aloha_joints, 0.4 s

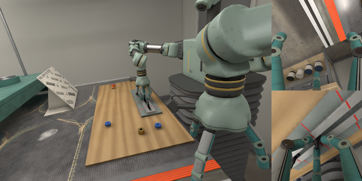R joints 102 42 -107 134 -117 92 47, 357 -167 51, 0 0 -100, -96 -27 0, 22, tips 0 -19 146, 17 9 146, -17 10 146. L joints -3 112 7 115 -100 101 -96, 345 463 175, 0 0 -100, 0 -100 0, 142, tips 0 82 147, 71 -41 147, -71 -41 147. Torso joints 323. Base. Camera 530 668 436, -14 -92 -36, -98 19 -12
[-0.058, 1.948, 0.114, 2.001, -1.753, 1.757, -1.670, 1.00, 0.000, 0.082, 0.147, 0.071, -0.041, 0.147, -0.071, -0.041, 0.147, 1.781, 0.732, -1.870, 2.335, -2.046, 1.610, 0.828, 0.16, 0.000, -0.019, 0.146, 0.017, 0.009, 0.146, -0.017, 0.010, 0.146, 0.323, 0.000, 0.000, 0.000]

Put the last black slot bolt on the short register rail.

[-0.058, 1.948, 0.114, 2.001, -1.753, 1.757, -1.670, 1.00, 0.000, 0.082, 0.147, 0.071, -0.041, 0.147, -0.071, -0.041, 0.147, 1.782, 0.738, -1.872, 2.339, -2.047, 1.610, 0.825, 0.17, 0.000, -0.019, 0.147, 0.017, 0.010, 0.147, -0.018, 0.010, 0.146, 0.323, 0.000, 0.000, 0.000]
